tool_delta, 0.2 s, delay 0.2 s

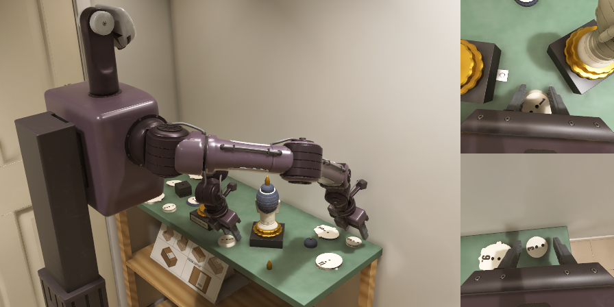R 362 901 1383, 37 87 33, 66 0 -75, 60. L -24 931 1433, 31 90 31, 70 0 -71, 42. Base. Camera 948, -1 41 91, 100 3 0

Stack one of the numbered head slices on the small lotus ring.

R500500500 L477504491496472509499 B500500500
